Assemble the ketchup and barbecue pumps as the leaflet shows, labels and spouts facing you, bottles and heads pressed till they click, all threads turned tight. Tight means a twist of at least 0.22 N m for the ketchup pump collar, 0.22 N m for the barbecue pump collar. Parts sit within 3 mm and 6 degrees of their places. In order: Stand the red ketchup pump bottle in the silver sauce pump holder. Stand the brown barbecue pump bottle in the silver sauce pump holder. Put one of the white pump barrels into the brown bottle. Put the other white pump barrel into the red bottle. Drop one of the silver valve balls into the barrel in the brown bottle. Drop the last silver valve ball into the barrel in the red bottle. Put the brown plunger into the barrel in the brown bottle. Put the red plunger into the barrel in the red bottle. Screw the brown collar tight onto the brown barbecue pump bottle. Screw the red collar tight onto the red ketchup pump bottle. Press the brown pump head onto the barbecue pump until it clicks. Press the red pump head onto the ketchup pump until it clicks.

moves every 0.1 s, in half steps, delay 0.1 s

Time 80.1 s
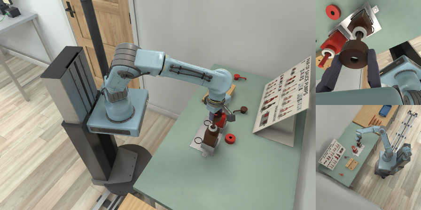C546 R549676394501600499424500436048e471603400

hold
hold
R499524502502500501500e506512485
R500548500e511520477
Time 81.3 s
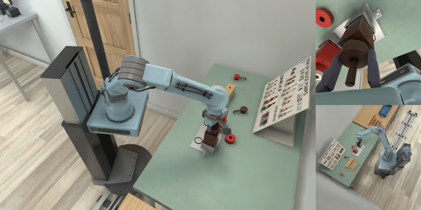C546 R550696394500600500423500436048e476610393

hold
R494510509501542503500e511478537
R491512518501586503500e522456575
R494512521499604502500e522462571
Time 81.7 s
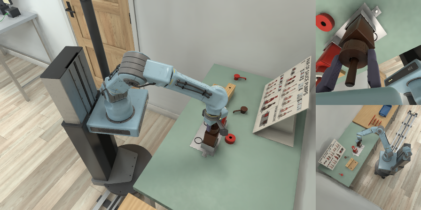C546 R549696396500600501407501463048e478605401

R496512520499604502500
R500514522499604502500
R505514521501604503500
R510514519501606503500
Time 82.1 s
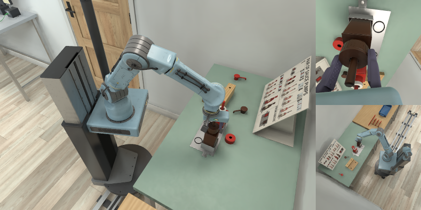C546 R549696400501600500404501529048e480601409

R512514518501606503500
R516514515502608501500
R517514511502608501500
R519512507502610501500
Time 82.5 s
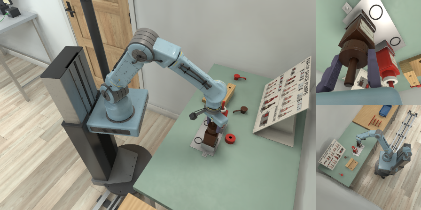C546 R552696404501600499455501589048e484600417

R521514502502610501500
R520514497504612501500
R519512495504612501500
R517514490502612501500
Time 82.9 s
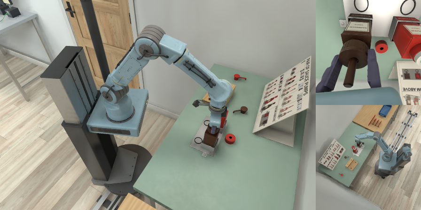C546 R557696403501600498543501590048e491601425

R514514486502612501500e527514513
R511514483504612501500
R507514481504610500500
R504514480502610501500
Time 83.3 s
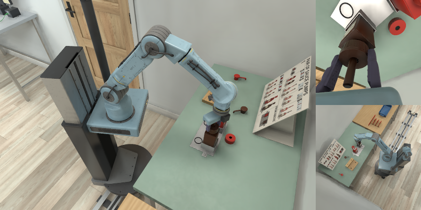C546 R560696400500600498596501529048e496603429

R500514478502610501500
R495514479503610499500
R490514481500612500500
R487514484500612500500
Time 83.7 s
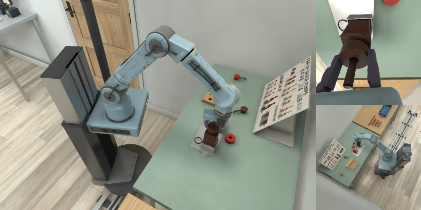C546 R559696395499600499586500449048e500605434

R484514487500610500500
R482514491500610500500
R479514494500612500500e509504525
R478512500500612500500e508502529
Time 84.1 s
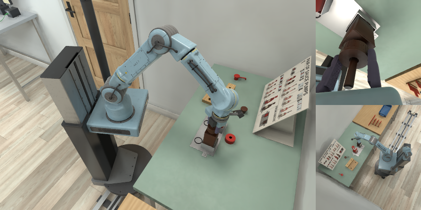C546 R556696392499600500531500405048e502605438

R477512504498612499500e509504536
R479510509499610502500e512504541
R480506512499610502500
R487504512499580502500
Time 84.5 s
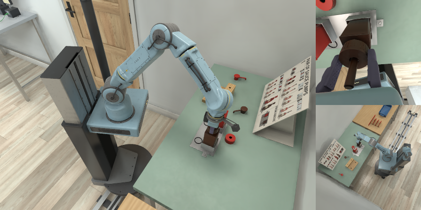C546 R551696393500600500450500413048e503605445

R495504507499536502500
hold
hold
R499504502500500500512
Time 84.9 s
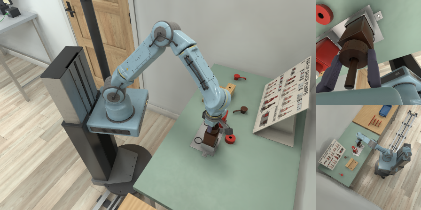C546 R550696394500600500429500429048e504606449

hold
hold
hold
R502500501
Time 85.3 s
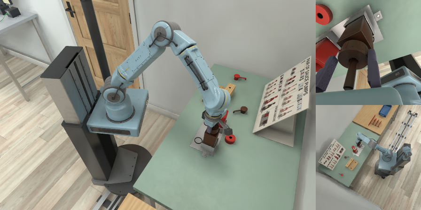C546 R549697394500600500429500429060e504606449

R499498497
R498496493500490500500
R505496487500450500500
R516498487500412500500
R523500490500398500500
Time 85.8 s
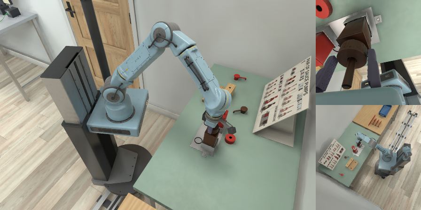C546 R550696392499600500450499413060e503605447

R526500495500394500500
R528500500500392500500
R526500504500394500500
R524500510500392500500
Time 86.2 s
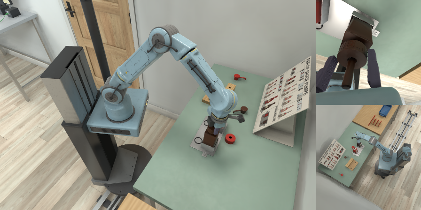C546 R557696392499600499537500407060e502605437

R522500515500394500500
R518500520500394500500
R515500523500392500500
R508500524500394500500e484494476
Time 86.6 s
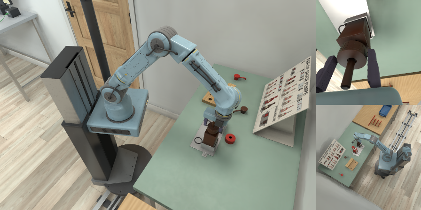C546 R560696395500600499589500454060e500605434

R502500527500394500500
R497500525500394500500
R494500526500392500500
R489500523500392500500
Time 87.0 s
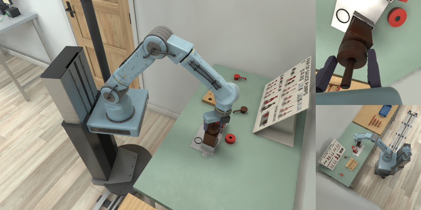C546 R561696401500600499590500543060e496603429

R483500521500394500500
R478502517500394500500
R476500512500392500500
R474500507500394500500
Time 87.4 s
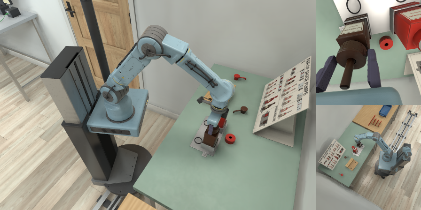C546 R556696405500600500531500595060e490601424

R473500502500394500500
R475500497500396500500
R476500490500394500500e471498465
R477500487500392500500e472500461
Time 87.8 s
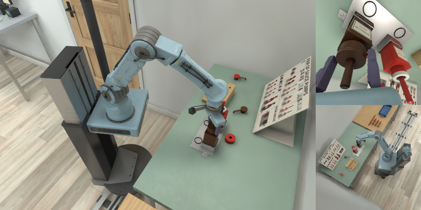C546 R551696405500600500453500588060e484599418

R479500481500392500500
R485500479500396500500
R488502476500396500500
R492502476500396500500
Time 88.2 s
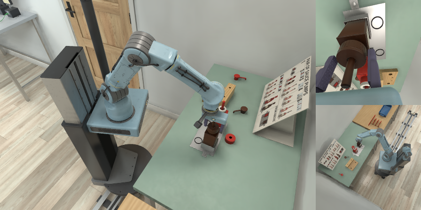C546 R547696400500600500404500528060e480600410

R499500474500398500500
R506500474500400500500
R510500476502396501500e492528450
R513502479502396501500e486546426
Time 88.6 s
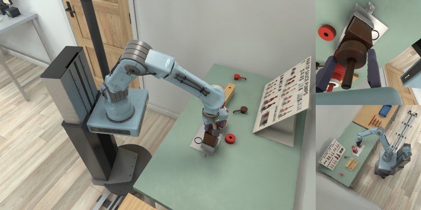C546 R548696395499600500413500451060e477605401

R516502481500400500500e485562412
R515500489500430500500e490554432
R510500502500472500481e499528470
Re501510492
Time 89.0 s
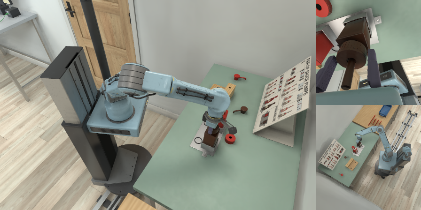C546 R551696393499600500447500415059e476615388

R501502503
hold
hold
hold
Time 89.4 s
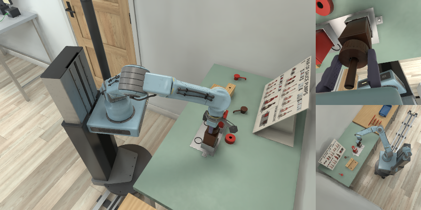C546 R551696393499600500447500415048e476615388

hold
R500502500500500500490
hold
hold
hold
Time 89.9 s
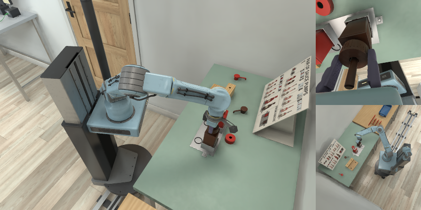C546 R551696393499600500447500415048e476615388

hold
R493506506500542500500e507470537
R489508513500582500500e514444572
R489510517500600500500e516452569
R491512518500600500500e512472546
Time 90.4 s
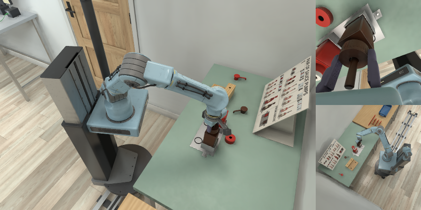C546 R549697395500600500414500450048e477607398

R495514519499600502500
R499514519499600502500
R503514520499604502500
R505514519501604503500
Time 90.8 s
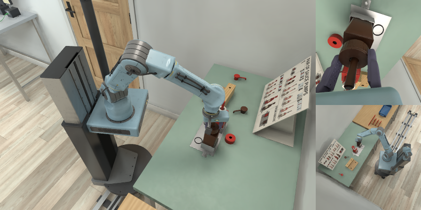C546 R548697400501600500402501522048e479602407

R510514519501606503500
R513514516501606503500
R516514513501608503500
R518514509502610501500
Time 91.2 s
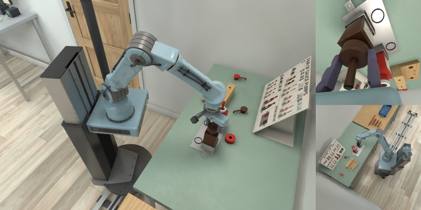C546 R551697403501600499440501580048e483601413

R519514505502612501500e528506522
R522514500502614501500e529510520
R521514495502616501500e531512521
R520514493504614501500
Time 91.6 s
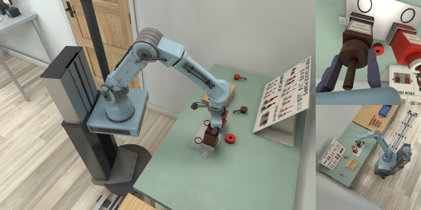C546 R556697404501600498529501596048e489601421

R518512488504614501500
R515514484502616501500
R512514481503616499500
R506514479503614499500
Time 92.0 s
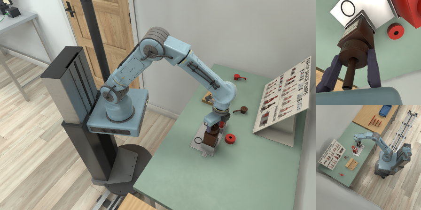C546 R559697401500600498587501550048e494603425

R502514479503614499500
R495514479501616498500
R493514480501614498500
R488514480500614500500
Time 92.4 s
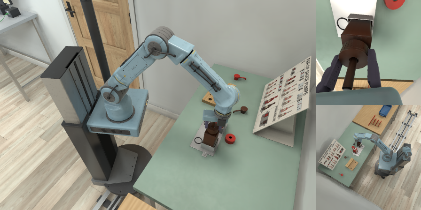C546 R560697396500600499595500468048e498604430

R485514483500614500500e512504518
R481514488500614500500
R480514492500614500500
R477512498500614500500
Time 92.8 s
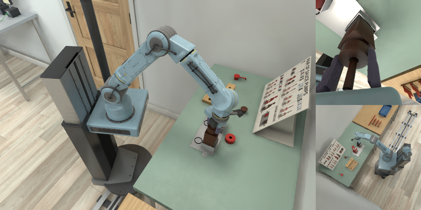C546 R556697393499600500538500408048e500605434

R478512502499614502500
R478508506499616502500
R481506510499608502500
R488504508499572502500
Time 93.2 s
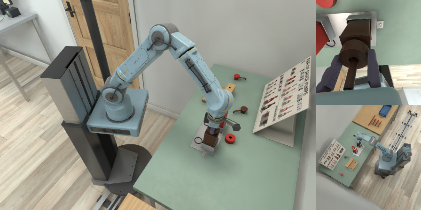C546 R551697393500600500456500410048e502605442

R496504505500528500500
hold
hold
R500504500499500502512
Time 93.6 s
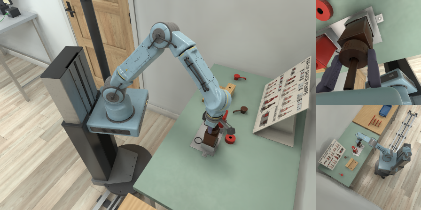C546 R550697394500600500437500422048e503605446

hold
hold
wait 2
R499498497
R496496494501498498500
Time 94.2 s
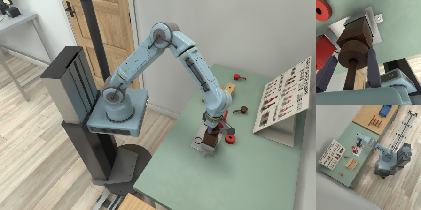C546 R550698393499600500438499422060e503605446

R499496491501476498500
R508498490500448500500e491496473
R516500493500434500500
R516500493500434500500
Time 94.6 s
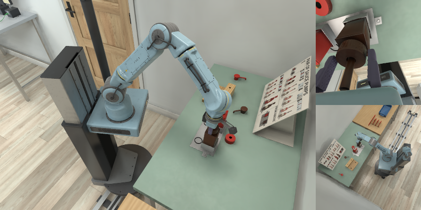C546 R551697392499600500453500412060e502604443

R510500502500460500500
R506502507500486500481
R502502507
hold
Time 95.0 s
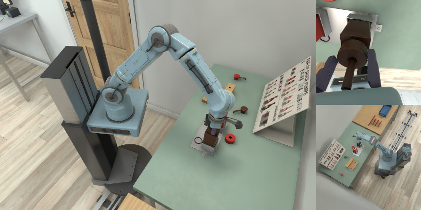C546 R553697392499600500484500401060e501604440

hold
hold
hold
hold
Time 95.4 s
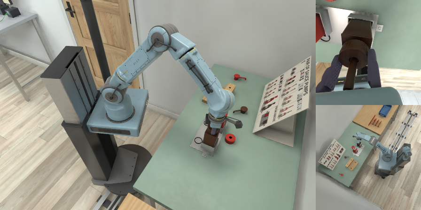C546 R553697392499600500484500401048e501604440

R500500500500500500490
hold
hold
hold
hold
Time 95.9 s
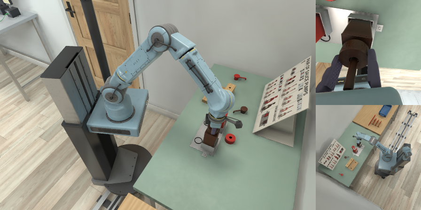C546 R553697392499600500484500401048e501604440

R497506501500522500500
R492510503500542500500
R495512502500532500500
R497512501500514500500
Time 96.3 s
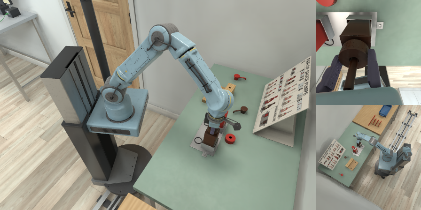C546 R552697393499600500467500406048e502604442

hold
hold
R500508500
R500504500499504502513
hold
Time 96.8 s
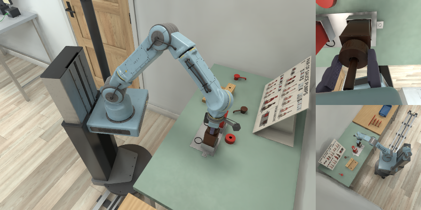C546 R552697393500600500466500406048e502604442

R500502500500504500500
R499500502
hold
R499498497
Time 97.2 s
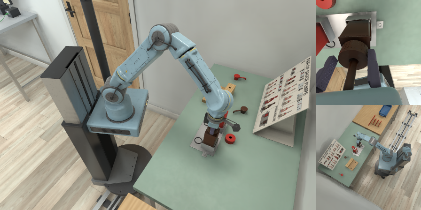C546 R552698393499600500464499407061e502605442

R497488492
R498444493
R499406497
R498428499
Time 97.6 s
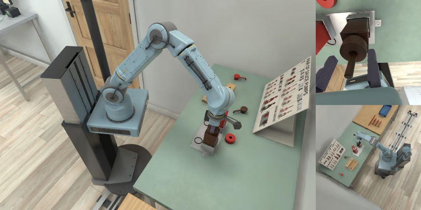C546 R551686392500600500464499407061e498601443

R500478500
R503500499
hold
R507500503500494500508
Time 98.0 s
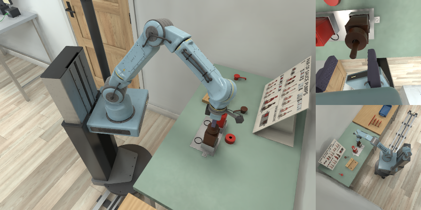C546 R551683392499600500464499407061e497600443

R548502519500458500500
R589502535500418500500
R607506540500400500500
R603516538500398500500
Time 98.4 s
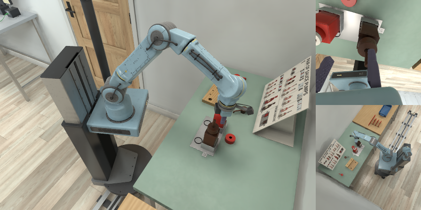C546 R568684398499600500515500401069e504606441

R581546530500400500500
R560580522501400498500
R547604516501396498500e538554463
R541610516501398498500e536558463
